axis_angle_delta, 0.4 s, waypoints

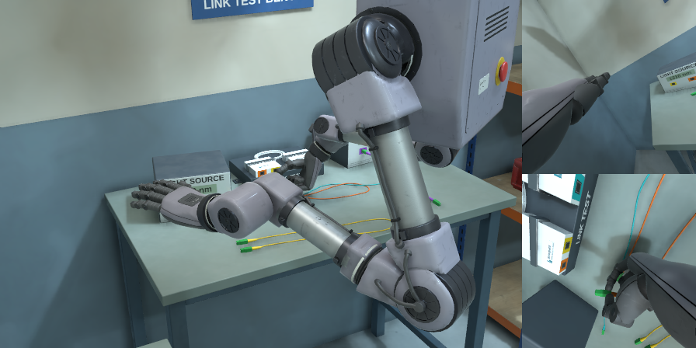R 545 -318 63, 71 67 -23, -10 -23 -97, 0, tips 15 37 108, 22 56 110, 5 46 62, -12 43 56, -28 40 51. L 384 249 226, 51 -15 -85, -85 5 -52, 29, tips 56 -104 74, 30 -143 97, 5 -153 102, -20 -145 97, -44 -122 85. Base. Camera -346 1007 789, 53 -75 -40, -82 -57 -3

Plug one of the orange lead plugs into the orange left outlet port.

right position: 2.3 -1.1 0.0; rotation: 0.79 0.21 -0.58 25.8; thumb: 0.3 1.4 -0.8; index: -0.1 -1.4 -0.9; middle: 0.0 0.0 0.0; ring: 0.0 0.0 0.0; little: 0.0 0.0 0.0
left rotation: 0.85 -0.07 -0.52 0.2; gripper: 2.9; thumb: -0.1 0.0 0.0; index: 0.0 0.0 0.0; middle: 0.0 0.0 0.0; ring: 0.0 0.0 0.0
base: 0.0 0.0 0.0
